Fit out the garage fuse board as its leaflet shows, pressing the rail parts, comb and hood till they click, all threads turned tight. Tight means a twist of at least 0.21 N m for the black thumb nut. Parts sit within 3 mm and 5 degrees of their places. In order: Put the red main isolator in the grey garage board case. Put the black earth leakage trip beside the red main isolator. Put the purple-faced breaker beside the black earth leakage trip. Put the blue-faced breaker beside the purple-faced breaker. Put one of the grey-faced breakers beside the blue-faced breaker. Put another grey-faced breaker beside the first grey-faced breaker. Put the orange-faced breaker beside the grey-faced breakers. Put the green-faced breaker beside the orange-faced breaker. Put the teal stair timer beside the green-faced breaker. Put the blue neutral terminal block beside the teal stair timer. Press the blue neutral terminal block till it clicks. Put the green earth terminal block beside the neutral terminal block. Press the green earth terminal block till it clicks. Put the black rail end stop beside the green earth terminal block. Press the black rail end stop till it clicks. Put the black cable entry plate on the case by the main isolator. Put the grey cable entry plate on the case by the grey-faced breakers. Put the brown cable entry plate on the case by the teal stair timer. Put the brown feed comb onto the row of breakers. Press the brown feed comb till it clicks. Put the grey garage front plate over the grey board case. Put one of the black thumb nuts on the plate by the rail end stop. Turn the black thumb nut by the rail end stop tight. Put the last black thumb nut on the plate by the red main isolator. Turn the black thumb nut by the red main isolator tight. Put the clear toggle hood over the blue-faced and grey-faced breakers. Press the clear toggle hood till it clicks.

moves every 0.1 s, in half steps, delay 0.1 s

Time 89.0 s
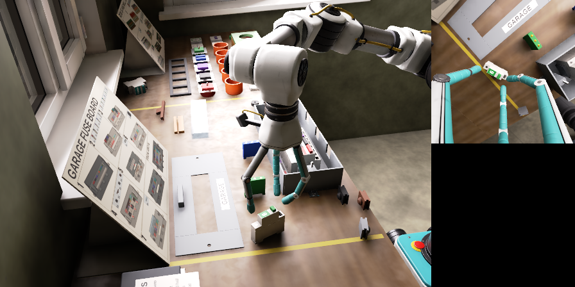C534 R522640401500600500588500547051t500435700i513508700m487508700e559576483

hold
hold
R504516500
R506534499499500498500
R504546500
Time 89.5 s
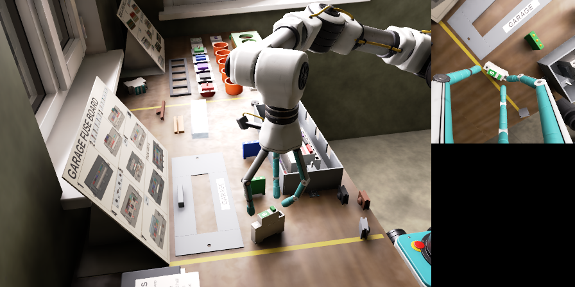C534 R523642401500600500588500547051t500435700i513508700m487508700e558577483

R502542499
R502526499
hold
hold
hold
